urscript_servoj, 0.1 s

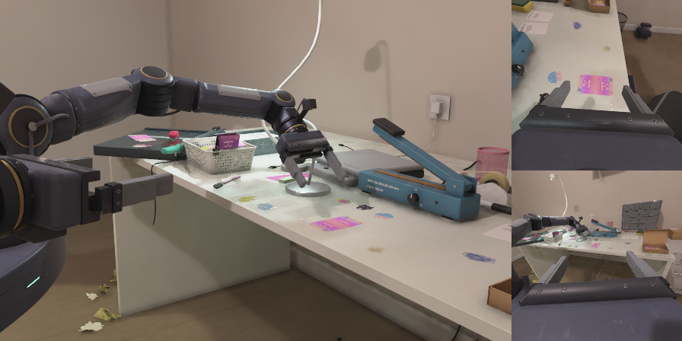R joints 12 19 -6 130 84 70 27, 401 -88 984, 37 93 -7, 93 -37 -2, 110. L joints -115 -65 -123 37 -13 77 88, 567 554 831, 54 -58 -62, -74 -68 0, 99. Torso joints 427. Camera 651 -592 1120, -19 95 -23, 98 20 0
servoj([0.2069, 0.3281, -0.1091, 2.2710, 1.4590, 1.2153, 0.4685]) # right
rq_move(0) # right
servoj([-2.0044, -1.1302, -2.1443, 0.6535, -0.2327, 1.3438, 1.5401]) # left
rq_move(26) # left
set_torso([0.427])

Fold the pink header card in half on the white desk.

servoj([0.2051, 0.3274, -0.1077, 2.2714, 1.4605, 1.2141, 0.4684]) # right
servoj([-2.0926, -1.2117, -2.1702, 0.5241, -0.2686, 1.3667, 1.5260]) # left
